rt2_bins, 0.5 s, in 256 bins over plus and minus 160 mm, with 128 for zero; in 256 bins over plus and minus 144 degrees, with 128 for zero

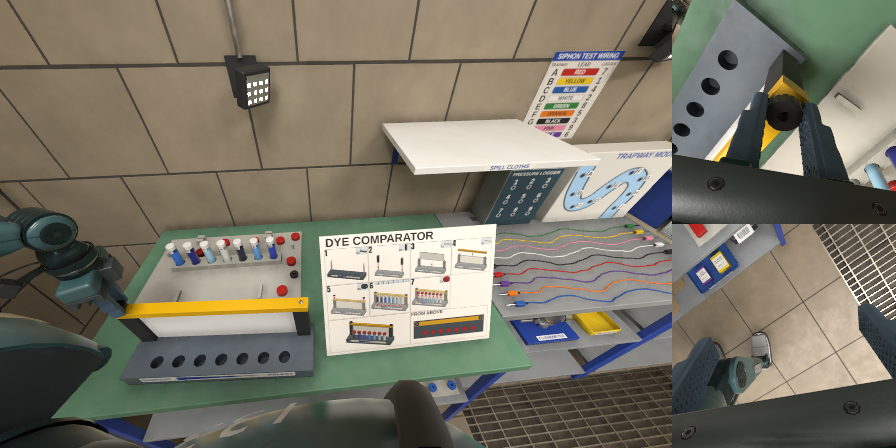R 201 -369 864, 33 1 -94, -2 -100 -1, 110. L 266 534 980, -1 -1 -100, 73 68 -1, 26. Base. Head 15 40. Camera 111 22 1439, 74 20 -64, 26 -97 0

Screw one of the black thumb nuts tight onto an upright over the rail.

0 128 128 128 128 128 128 0 128 128 128 128 128 79 255 128 128 128 128 128
